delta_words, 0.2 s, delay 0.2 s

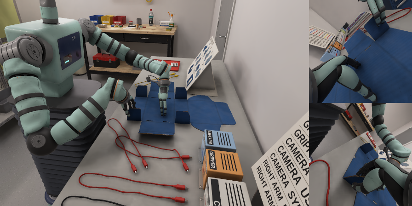R -108 481 738, 15 99 3, 26 -7 96, 20, tips 13 23 104, 18 55 105, 3 56 105. L 43 518 830, 0 100 -1, -9 1 100, 81, tips 13 8 104, 18 -87 105, 4 -87 105. Base. Camera 532, 0 50 86, 100 -1 0

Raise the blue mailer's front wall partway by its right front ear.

R open 2t500499501i500501501m500501500 L down 12 away 1 tipaway 0t500500500i500500500m500500501 B500500500
